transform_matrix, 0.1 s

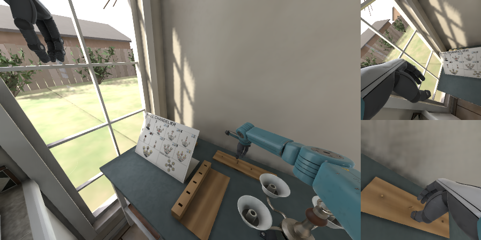R 587 -519 77, -8 19 -98, 38 -90 -21, 34, tips 15 22 125, 21 71 125, 4 71 125. L 542 176 616, 0 0 -100, -100 0 0, 30, tips 16 -24 124, 21 -69 125, 4 -69 125. Base. Head -16 28. Camera 162 -25 615, 85 -24 -47, -27 -96 0
right matrix: 0.923 0.377 -0.079 0.587 0.385 -0.903 0.190 -0.519 0.000 -0.206 -0.979 0.077; gripper: 0.034; thumb: 0.015 0.022 0.125; index: 0.021 0.071 0.125; middle: 0.004 0.071 0.125
left matrix: -0.001 -1.000 0.000 0.542 -1.000 0.001 0.002 0.176 -0.002 0.000 -1.000 0.616; gripper: 0.030; thumb: 0.016 -0.024 0.124; index: 0.021 -0.069 0.125; middle: 0.004 -0.069 0.125
base: 0.000 0.000 0.000
head: -0.275 0.492

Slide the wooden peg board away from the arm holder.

right matrix: 0.922 0.379 -0.077 0.587 0.387 -0.903 0.187 -0.519 0.001 -0.202 -0.979 0.063
left thumb: 0.016 -0.025 0.124
head: -0.273 0.492
